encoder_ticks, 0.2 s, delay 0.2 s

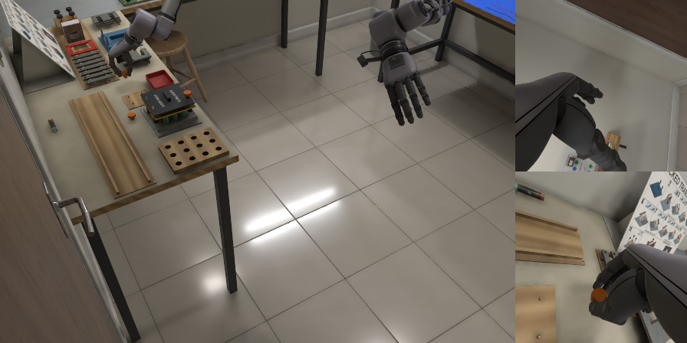R joints -28 37 64 -9 -35 104, 167 -671 865, 0 0 -100, 21 -98 0, 18, tips 14 29 124, 22 61 126, 5 62 125, -12 41 58, -27 38 54. L joints -10 20 122 159 57 -169, 480 332 1119, 34 53 -78, -92 2 -39, 96, tips 15 12 123, 26 -105 124, 5 -106 125, -16 -106 122, -40 -102 103. Torso joints 698. Base. Camera 1427 305 1778, -68 -25 -69, -32 95 -2
1728,2465,2773,1944,1650,3230,18,14,29,124,22,61,126,5,62,125,-12,41,58,-27,38,54,1935,2274,3438,3855,2692,122,96,15,12,123,26,-105,124,5,-106,125,-16,-106,122,-40,-102,103,698,0,0,2048

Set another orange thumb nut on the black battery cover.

1670,2519,2977,1995,1546,3169,3,17,48,118,21,50,123,5,53,122,-12,42,56,-27,39,52,1935,2274,3438,3854,2692,121,96,15,12,123,26,-105,124,5,-106,125,-16,-106,122,-40,-102,103,698,0,0,2048
